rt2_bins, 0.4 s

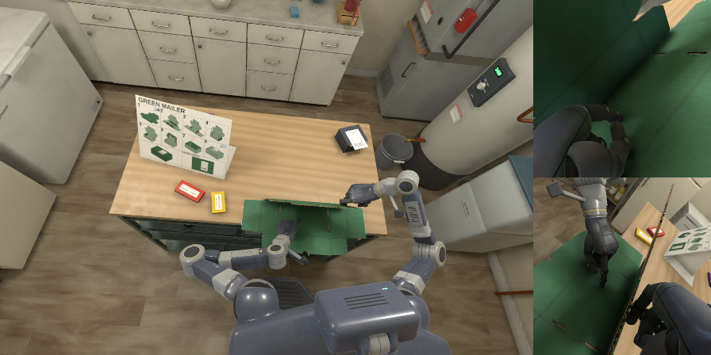R 454 -159 1043, 0 1 -100, -2 100 1, 28, tips 16 17 107, 16 76 107, 6 43 74, -10 40 66, -21 39 59. L 377 63 873, 22 -10 -97, -90 37 -24, 0, tips 33 -78 94, 29 -111 121, 5 -40 64, -10 -37 59, -22 -38 54. Base. Camera 75 250 1972, 45 -6 -89, 4 -100 9

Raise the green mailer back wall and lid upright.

0 136 134 109 113 129 141 180 128 128 128 128 128 128 128 128 128 128 128 128 128 128 128 128 128 128 128 128 128 255 128 128 128 128 131 127 128 128 128 128 128 128 128 128 128 128 128 128
